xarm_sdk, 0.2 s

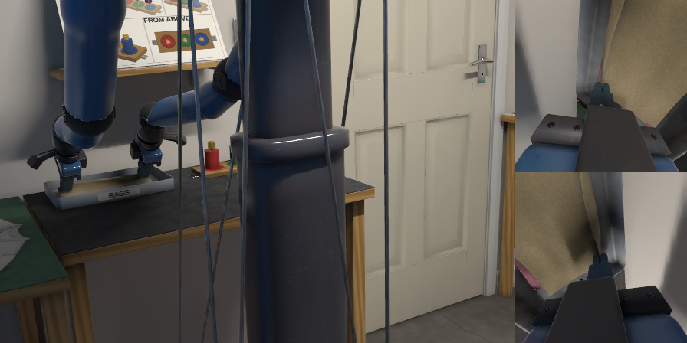R 746 -38 34, 62 -1 -79, 79 -1 62, 2. L 748 176 34, 62 -1 -79, -79 1 -62, 2. Base. Camera -940 496 474, 85 -45 -25, -48 -88 -5
right.set_servo_cartesian([745.9, -38.4, 34.4, 141.9, 0.0, 89.3])
right.set_gripper_position(21)
left.set_servo_cartesian([748.0, 176.4, 33.8, -142.0, 0.0, -90.6])
left.set_gripper_position(19)
base.move(0.0, 0.0, 0.0)

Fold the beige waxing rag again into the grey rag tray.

right.set_servo_cartesian([746.1, -38.5, 34.3, 141.9, 0.0, 89.3])
right.set_gripper_position(274)
left.set_servo_cartesian([747.9, 176.4, 33.8, -142.0, 0.0, -90.6])
left.set_gripper_position(273)
base.move(0.2, 0.0, 0.0)
